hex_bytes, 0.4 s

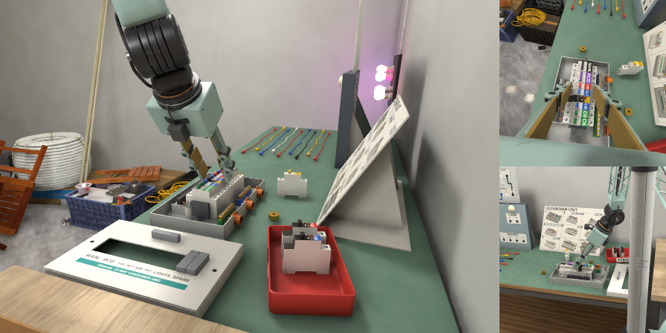R -88 254 743, 19 82 53, 94 0 -34, 58. Base. Camera 1202, 0 31 95, 100 0 0

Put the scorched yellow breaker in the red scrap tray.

7647FD79B800800800ABB800800800
